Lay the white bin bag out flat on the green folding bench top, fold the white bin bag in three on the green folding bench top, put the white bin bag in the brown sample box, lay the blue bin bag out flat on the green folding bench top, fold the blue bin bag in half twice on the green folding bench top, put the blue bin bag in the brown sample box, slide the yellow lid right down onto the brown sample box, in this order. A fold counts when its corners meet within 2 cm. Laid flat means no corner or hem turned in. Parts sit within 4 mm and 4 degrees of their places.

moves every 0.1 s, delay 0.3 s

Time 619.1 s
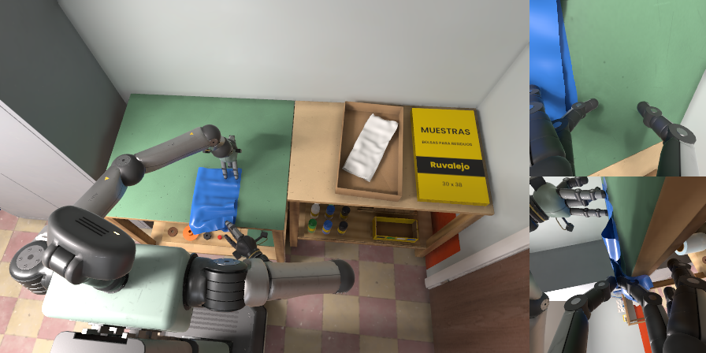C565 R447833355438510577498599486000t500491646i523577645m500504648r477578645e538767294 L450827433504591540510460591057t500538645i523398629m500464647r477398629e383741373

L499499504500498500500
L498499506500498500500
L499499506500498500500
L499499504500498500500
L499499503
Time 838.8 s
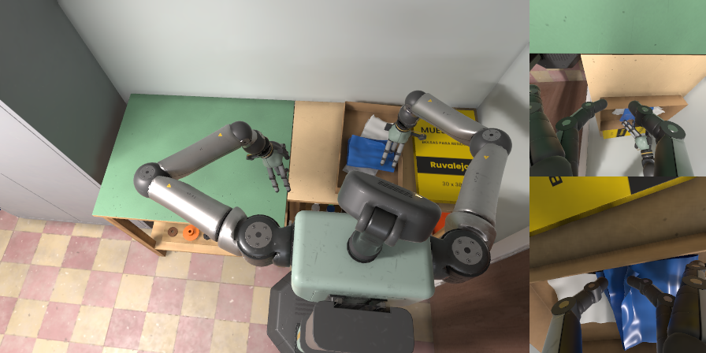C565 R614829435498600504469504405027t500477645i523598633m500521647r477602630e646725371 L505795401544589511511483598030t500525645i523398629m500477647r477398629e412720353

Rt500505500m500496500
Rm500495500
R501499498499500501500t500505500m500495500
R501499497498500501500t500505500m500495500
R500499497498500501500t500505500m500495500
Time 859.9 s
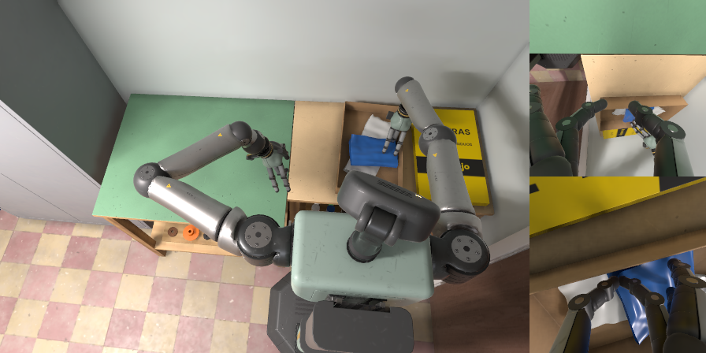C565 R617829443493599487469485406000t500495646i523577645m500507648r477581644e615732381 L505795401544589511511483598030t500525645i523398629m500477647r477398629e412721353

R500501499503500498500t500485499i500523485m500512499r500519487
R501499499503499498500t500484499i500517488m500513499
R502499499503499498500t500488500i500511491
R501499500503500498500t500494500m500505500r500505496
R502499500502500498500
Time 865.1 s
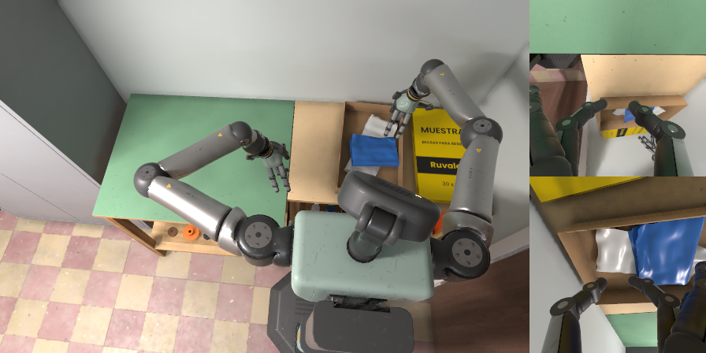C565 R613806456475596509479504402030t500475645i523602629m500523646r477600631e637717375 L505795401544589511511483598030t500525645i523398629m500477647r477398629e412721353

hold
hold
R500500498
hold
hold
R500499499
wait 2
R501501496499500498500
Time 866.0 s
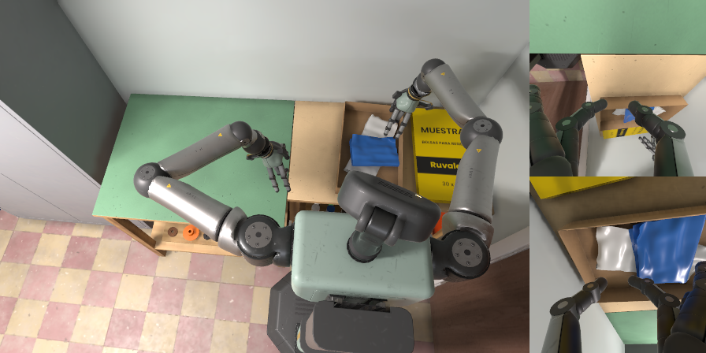C565 R612805456474596509479504402030t500475645i523602629m500523646r477600631e637717375 L505795401544589511511483598030t500525645i523398629m500477647r477398629e412721353

R502504494499501495500
R504508491498502491500
R505511488497503487500
R506514486497504484500
R506516485496504483500
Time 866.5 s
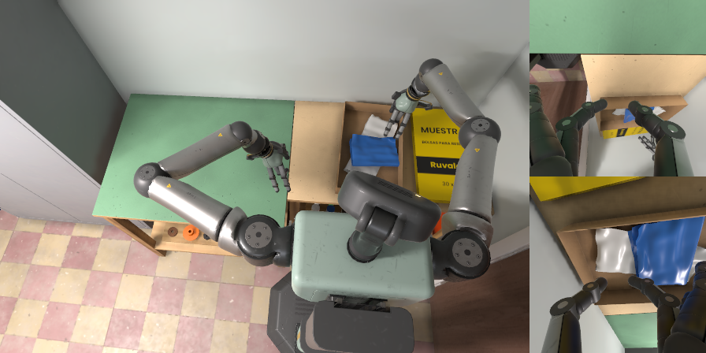C565 R612806456476597508479503402030t500475645i523602629m500523646r477600631e636717376 L505795401544589511511483598030t500525645i523398629m500477647r477398629e412721353

R506517486496503484500
R505517488497502486500
R506518490498502490500
R506518493499502494500
R505518496499501497500
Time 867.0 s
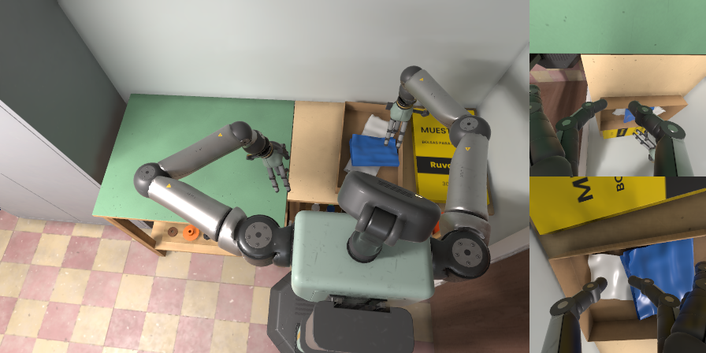C565 R616815449506600503474504404030t500475645i523602629m500523646r477600631e630718378 L505795401544589511511483598030t500525645i523398629m500477647r477398629e412721353

R504518498
R503515499
R503513499
R502510500
R501509500
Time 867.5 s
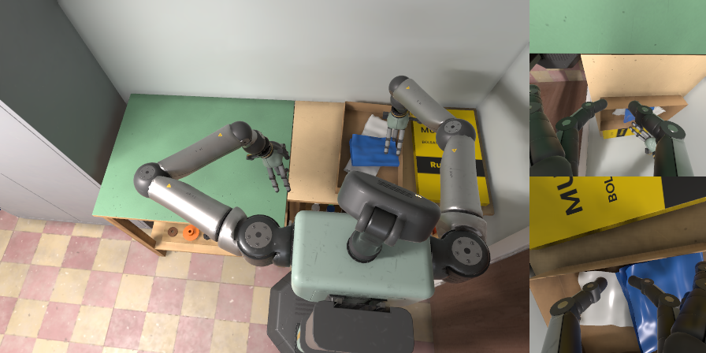C565 R619825446517599500472505404030t500475645i523602629m500523646r477600631e624725380 L505795401544589511511483598030t500525645i523398629m500477647r477398629e412721353

R501507501
R502506501
R502504501
R502503501
R502501501
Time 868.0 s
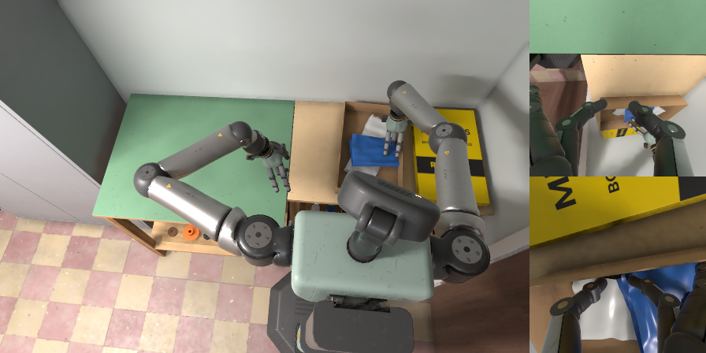C565 R620831447517599500472505404030t500475645i523602629m500523646r477600631e620729380 L505795401544589511511483598030t500525645i523398629m500477647r477398629e412721353

R502500500
R502500499
hold
hold
hold
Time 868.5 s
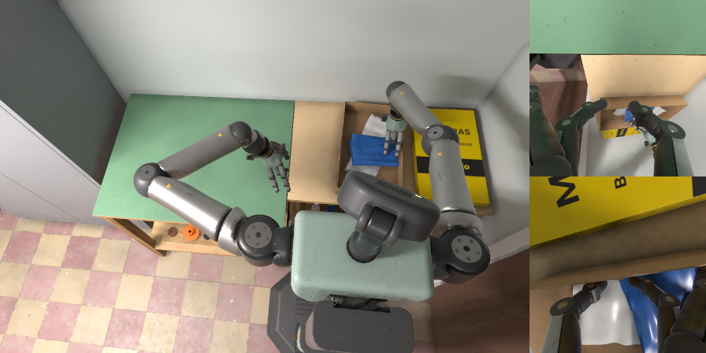C565 R620833449517599500472505404030t500475645i523602629m500523646r477600631e617732380 L505795401544589511511483598030t500525645i523398629m500477647r477398629e412721353

hold
R501499498m500500501
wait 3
R501500498
hold
R501500499
R502500499
R502500500
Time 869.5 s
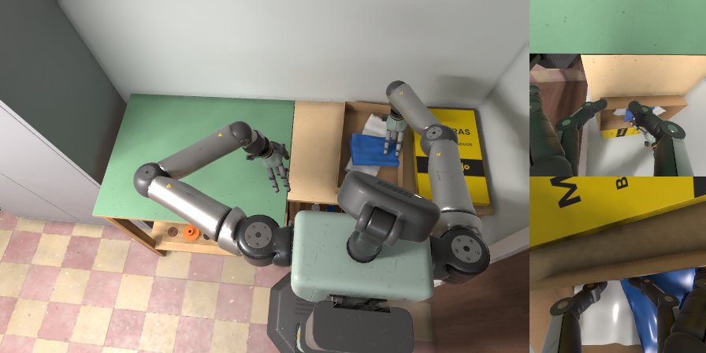C565 R621833449517599500472505404030t500475645i523602629m500523647r477600631e616732381 L505795401544589511511483598030t500525645i523398629m500477647r477398629e412721353

R502500500m500501500
R501500499
R502500499
R502500499
hold
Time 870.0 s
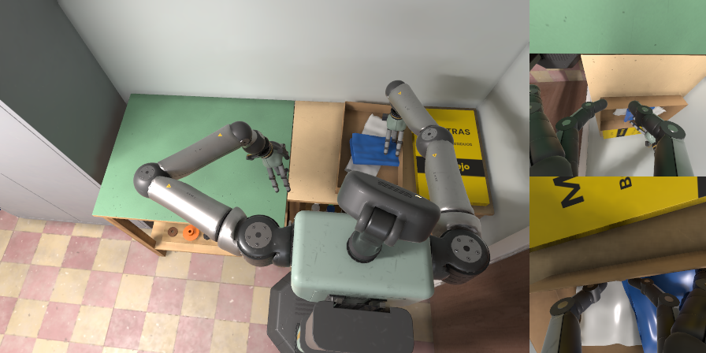C565 R621833450517599500472505404030t500475645i523602629m500523647r477600631e613734381 L505795401544589511511483598030t500525645i523398629m500477647r477398629e412721353

hold
Rm500499500
hold
hold
hold
Rm500499500
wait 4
R501498498
R501496498
R501491497
R500487497
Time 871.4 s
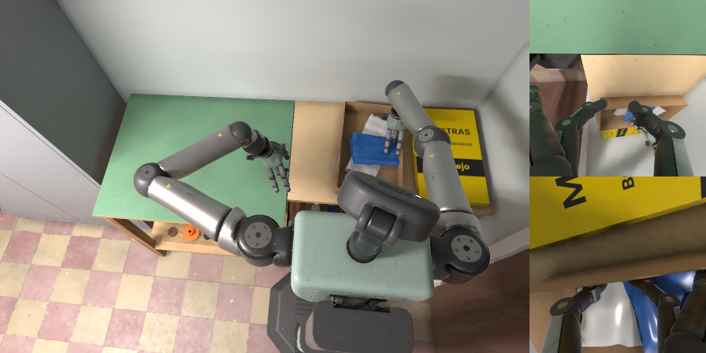C565 R621833451517599500472505404030t500475645i523602629m500523646r477600631e612734381 L505795401544589511511483598030t500525645i523398629m500477647r477398629e412721353

R500483496501500502500
R500480496501499503500
R500474495501498506500
R497471493502498509500
R496466492503497512500
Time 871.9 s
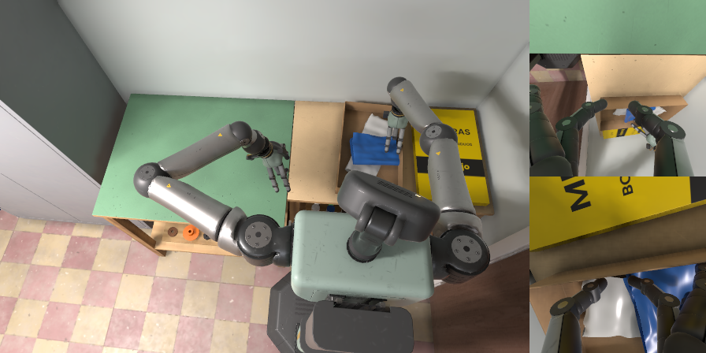C565 R621828451516599501472505404030t500475645i523602629m500523646r477600631e617729381 L505795401544589511511483598030t500525645i523398629m500477647r477398629e412721353

R495464492502496514500
R496466493502497513500
R496470494502497512500
R497479495502498509500
R498487496501499506500
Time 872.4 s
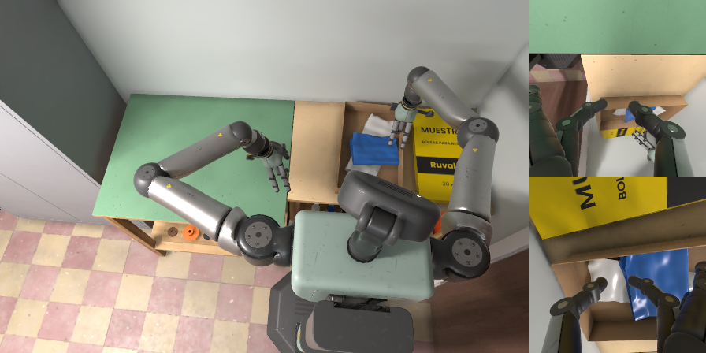C565 R619812448498600505476504403030t500475645i523602629m500523646r477600631e637717375 L505795401544589511511483598030t500525645i523398629m500477647r477398629e412721353

R499493497
hold
R500499499
hold
hold
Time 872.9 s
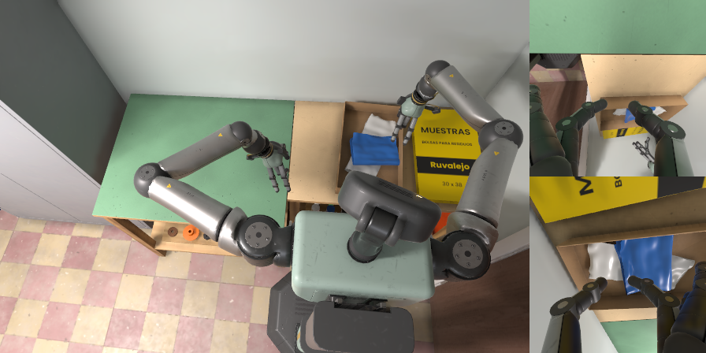C565 R617802446484598507478504402030t500475645i523602629m500523646r477600631e646713371 L505795401544589511511483598030t500525645i523398629m500477647r477398629e412721353

hold
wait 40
R501502498500500498500t500504500m500497500r500502498
R501505499499501496500t500502500m500498500
R501510499498504493500t500505499i500497503m500493498r500500499
R501515499497505489500t500502500i500501500m500498500r500503498
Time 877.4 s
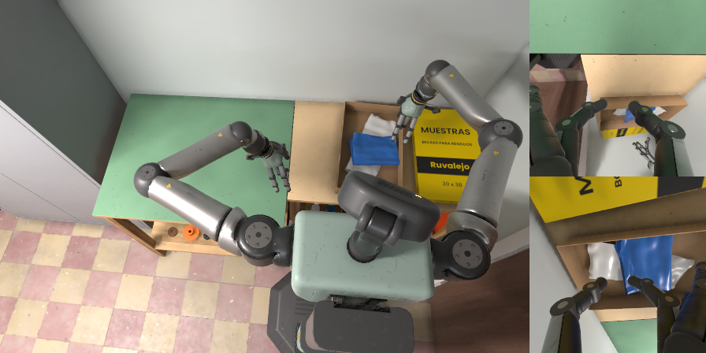C565 R617802447484598507478503402030t500475645i523602629m500523646r477600631e646713371 L505795401544589511511483598030t500525645i523398629m500477647r477398629e412721353

R501519499496506486500i500501500m500498500
R501521499496507485500t500505499i500497502m500494499r500502498e459509517
R502522499497506486500t500501500i500499500m500501500r500502498e460509515
R503520499498505488500t500503499i500499501m500496499r500499500e463512512
R504519499499503492500t500499500i500503498m500503501r500501499
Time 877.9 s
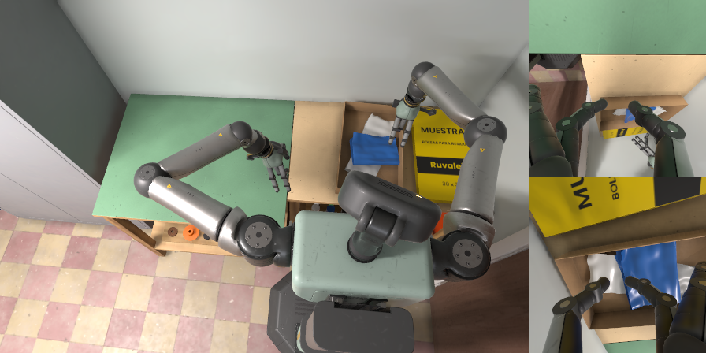C565 R618807447498600504473503404021t500479645i523603629m500518646r477600632e636715376 L505795401544589511511483598030t500525645i523398629m500477647r477398629e412721353

R504519498499502495500
R505518498t500499501r500502499
R505516499
R504514499
R503512498
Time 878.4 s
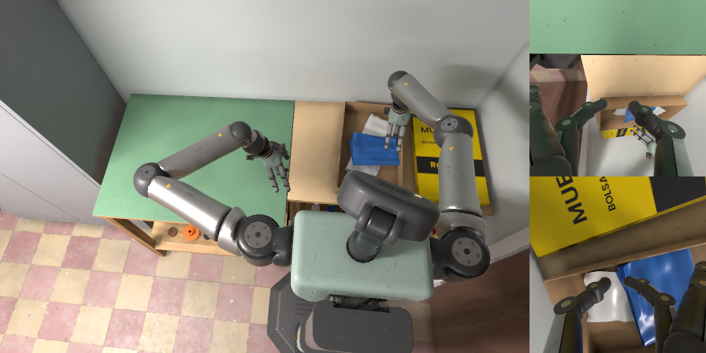C565 R620820447519598498465505406018t500481644i523603629m500517646r477602629e621722380 L505795401544589511511483598030t500525645i523398629m500477647r477398629e412721353

R502509499
R502508500
R501506500
R502505500
R502505500
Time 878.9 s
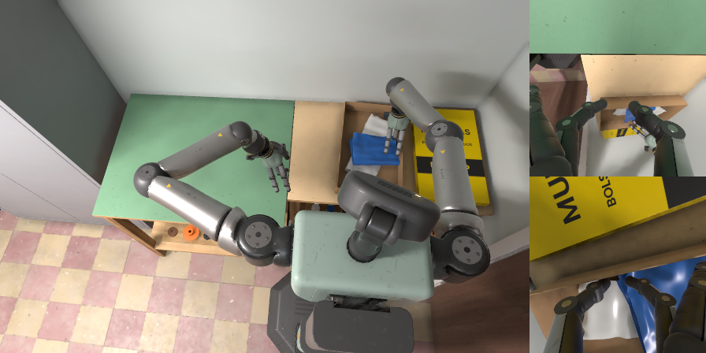C565 R622828447520598498465505406020t500480645i523603629m500518646r477603629e617728381 L505795401544589511511483598030t500525645i523398629m500477647r477398629e412721353

R501505500
R501504500
R501504500
R501503499
R501502499
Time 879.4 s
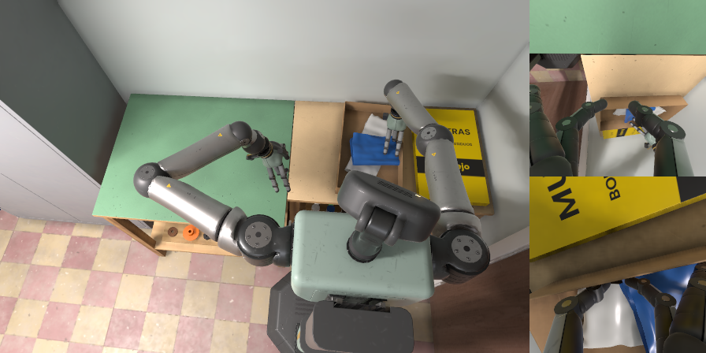C565 R622831449520598498465505406020t500480645i523603629m500518646r477603629e612732381 L505795401544589511511483598030t500525645i523398629m500477647r477398629e412721353

hold
R501501497
hold
hold
hold
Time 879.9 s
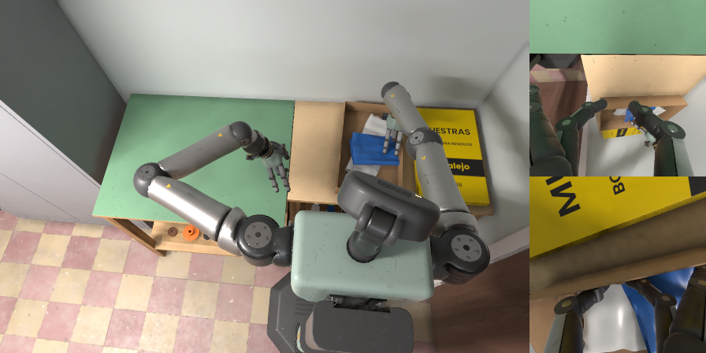C565 R622833450520598498465505406020t500480645i523603629m500518646r477603629e607737381 L505795401544589511511483598030t500525645i523398629m500477647r477398629e412721353

hold
Rm500501501
hold
Rm500501502
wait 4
Rm500502501
hold
hold
Rm500503501
R501501498
hold
R501501498
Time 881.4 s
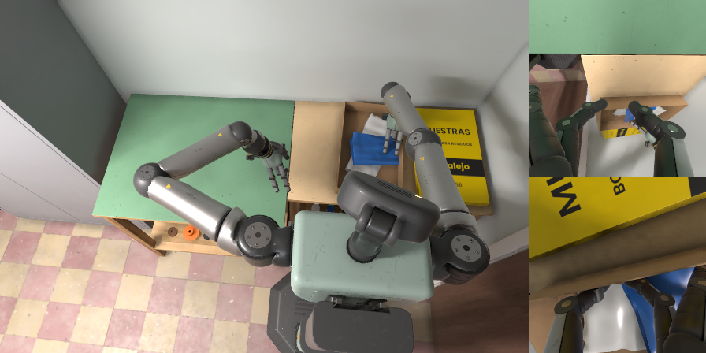C565 R622833450520598498465505406019t500480645i523603629m500517647r477603629e607737381 L505795401544589511511483598030t500525645i523398629m500477647r477398629e412721353

R501501498
R501501499
hold
R501502498
R501502498
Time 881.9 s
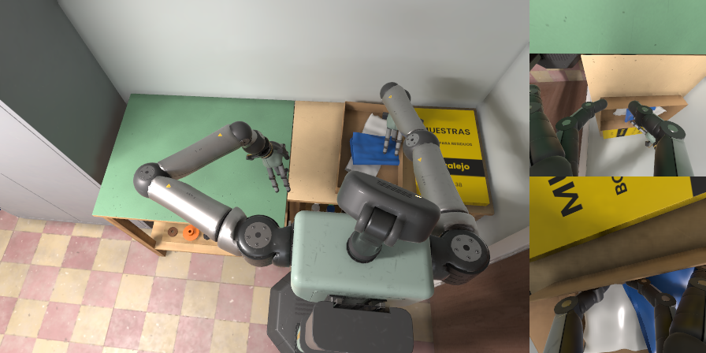C565 R622833451520598498465505406021t500480645i523603629m500519647r477603629e605738380 L505795401544589511511483598030t500525645i523398629m500477647r477398629e412721353

hold
R501502498m500500501
Rm500499500
hold
hold
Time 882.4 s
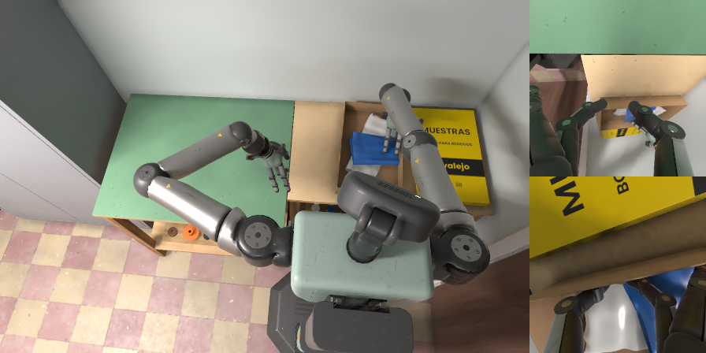C565 R622833451520598498465505406021t500480645i523603629m500519647r477603629e604738380 L505795401544589511511483598030t500525645i523398629m500477647r477398629e412721353

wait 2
R501500497
R501498497
R502495497
R501490497
R500485496e512484502
R500481495501499502500e521480502
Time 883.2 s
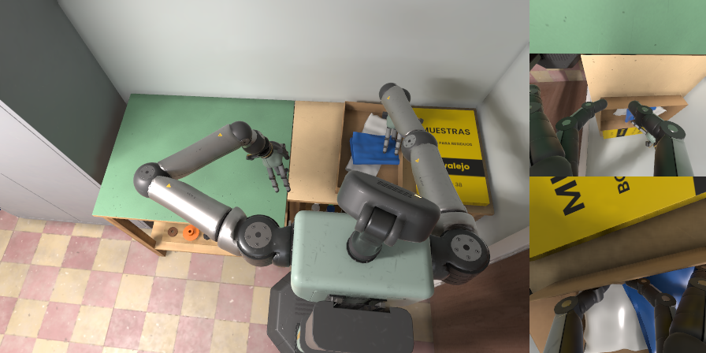C565 R622833451520598498465505406020t500480645i523603629m500518647r477603629e604738380 L505795401544589511511483598030t500525645i523398629m500477647r477398629e412721353

R500477494501498505500t500497500m500503500e532474500
R498472494502497508500t500495500m500505500
R496468493503495511500
R494464492503494514500
R494463492503493515500
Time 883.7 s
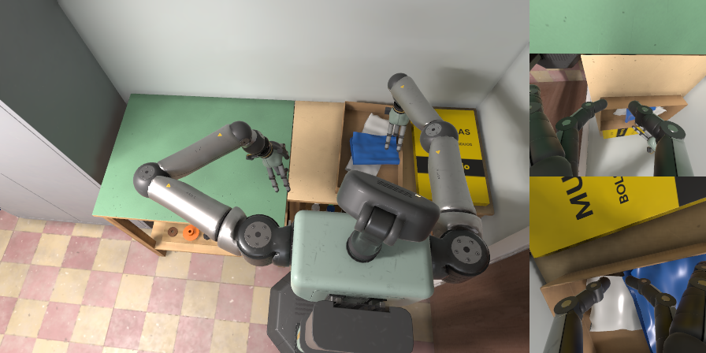C565 R622823451515599500467505406023t500479645i523603629m500520647r477603629e615728381 L505795401544589511511483598030t500525645i523398629m500477647r477398629e412720353

R494466493503493515500
R495474495503495512500
R497483496502497508500
R498491497501498505500
R500496498
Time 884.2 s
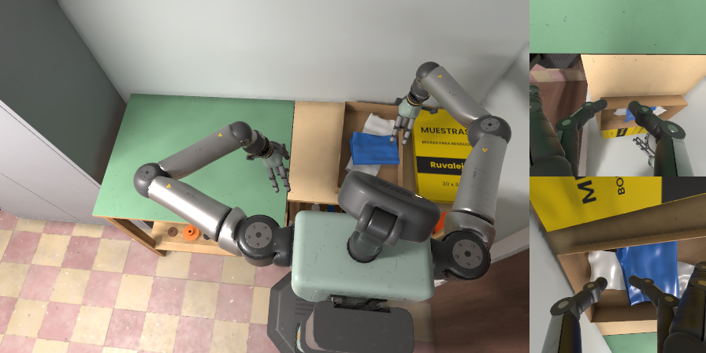C565 R618805448490599506477504403030t500475645i523603629m500523647r477603629e640713374 L505795401544589511511483598030t500525645i523398629m500477647r477398629e412721353

hold
hold
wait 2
R500503498499501498500t500501499m500498499
R500507497499502496500t500505499i500499501m500493498r500499501
R500514496498504493500t500502500i500499500m500498500r500499500
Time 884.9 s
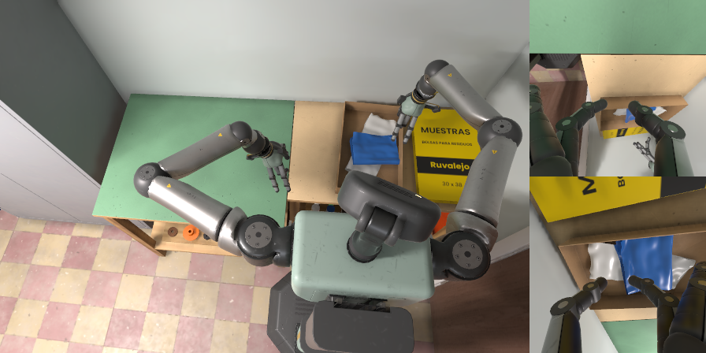C565 R617802448484598507479504402030t500475645i523603629m500523647r477603629e645712371 L505795401544589511511483598030t500525645i523398629m500477647r477398629e412721353

R500520494497506490500m500498500
R500525493497507487500t500504499i500498501m500494499r500499501
R501526494497507486500t500501500i500502498m500500501r500502498
R501526494498506489500i500502498
R501524496499504492500i500502498m500503501r500504496
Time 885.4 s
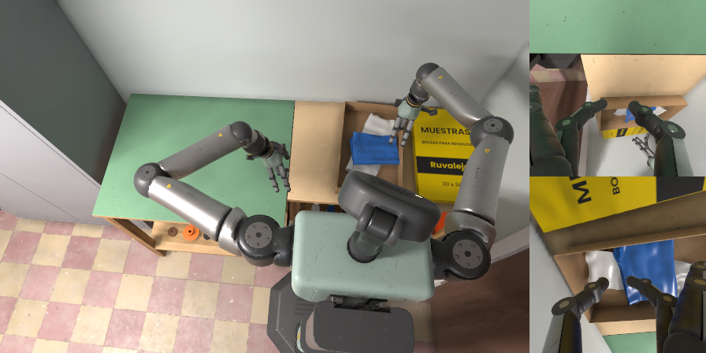C565 R617808446494600505474503404025t500478645i523600632m500520646r477600632e641714374 L505795401544589511511483598030t500525645i523398629m500477647r477398629e412721353

R503523496499502495500i500502498
R504520497r500504496
R503518498
R503516499
R502513498
